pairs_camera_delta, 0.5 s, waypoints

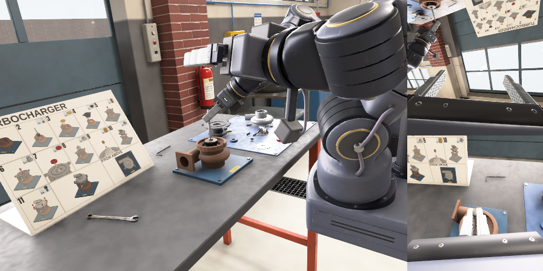R 13 -56 891, -64 58 51, 39 -33 86, 5. L 32 -112 459, -52 -15 84, -85 -2 -53, 110. Base. Camera 394, -10 -94 -32

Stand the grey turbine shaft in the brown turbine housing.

R: position x=+2 y=+18 z=+8 rotation rx=+0.1 ry=-0.1 rz=+0.3 grip=-5 | L: position x=+0 y=+0 z=+0 rotation rx=+0.0 ry=+0.0 rz=+0.1 | base forward=+0 left=+0 turn_left=+0.0
